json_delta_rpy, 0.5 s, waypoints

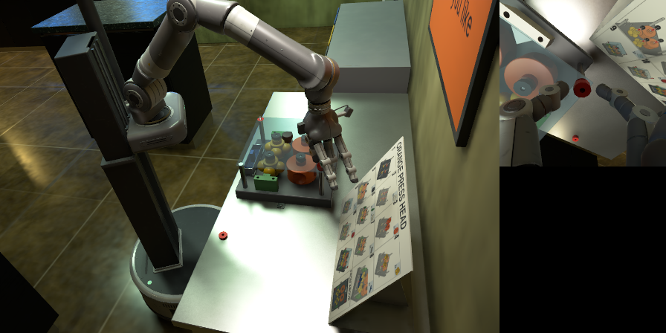R 560 -419 172, 1 -5 -100, 17 -98 5, 40, tips 0 -33 176, 30 124 157, 0 30 178, -30 125 157. Base. Camera 294 -1213 863, 5 77 -63, 97 -18 -14

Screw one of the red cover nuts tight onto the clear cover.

{"arm": {"position": {"x": -1.2, "y": -0.6, "z": -0.2}, "rotation": {"roll": 0.4, "pitch": -0.4, "yaw": 13.9}, "grip": 0.07, "thumb": {"thumb_x": 0.0, "thumb_y": 11.2, "thumb_z": -1.3}, "index": {"index_x": 0.0, "index_y": -2.1, "index_z": 2.0}, "middle": {"middle_x": 0.0, "middle_y": -15.6, "middle_z": -3.2}, "ring": {"ring_x": 0.0, "ring_y": -2.4, "ring_z": 1.9}}}
